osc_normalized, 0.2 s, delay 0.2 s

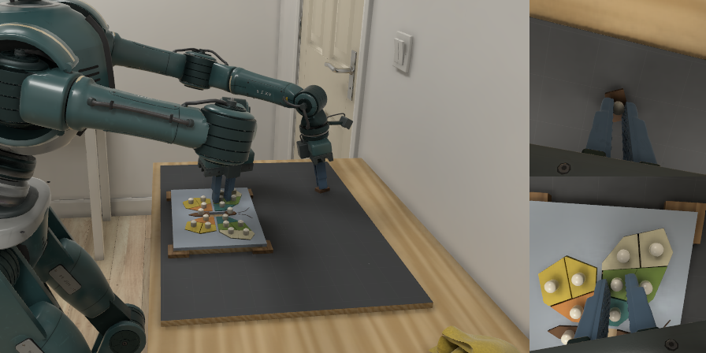R 376 77 44, -8 21 -97, 95 32 -1, 18. L 627 165 35, 20 1 -98, 2 -100 -1, 11. Base. Camera 281 -1110 571, 15 92 -37, 99 -14 4

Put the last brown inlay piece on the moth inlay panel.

[-0.002, -0.006, 0.064, 0.000, 0.000, 0.000, 0.68, 0.000, 0.000, 0.060, 0.000, 0.000, -0.007, 1.00, 0.000, 0.000, 0.000]
